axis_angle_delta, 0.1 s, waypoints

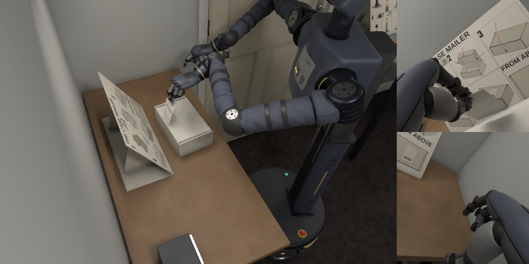R 500 -339 132, 34 0 -94, 94 0 34, 47, tips 15 4 124, 15 89 125, 6 43 74, -10 40 66, -22 39 60. L 593 -49 205, 42 21 -88, -79 -39 -47, 0, tips 15 -39 124, 23 -49 125, 6 -51 125, -10 -43 56, -22 -42 51. Base. Camera 537 889 1068, -4 -66 -75, -100 4 1

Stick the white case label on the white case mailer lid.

right position: 0.0 0.0 0.0; gripper: 4.7; thumb: 0.0 0.0 0.0; index: 0.0 0.0 0.0; middle: 0.0 0.0 0.0; ring: 0.0 0.0 0.0; little: 0.0 0.0 0.0
left position: -0.6 -0.3 -1.6; rotation: -0.38 0.85 -0.37 0.5; thumb: 0.4 -1.4 -0.5; index: 0.0 0.2 -0.2; middle: 0.0 0.6 -0.4; ring: 0.0 0.1 0.0; little: 0.1 0.1 0.0
base: 0.0 0.0 0.0
